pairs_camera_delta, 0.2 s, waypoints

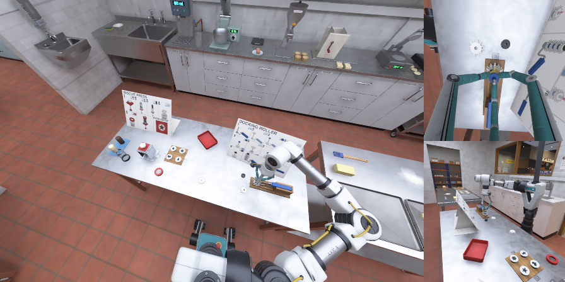R 290 233 869, 0 55 83, 67 -62 41, 21, tips 0 -18 198, 14 8 199, -14 8 199. Camera 952, -1 -55 -83

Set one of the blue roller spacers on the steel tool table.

position x=-1 y=-11 z=-16 grip=-15 thumb thumb_x=+0 thumb_y=+7 thumb_z=-2 index index_x=-11 index_y=-6 index_z=-4 middle middle_x=+11 middle_y=-6 middle_z=-4
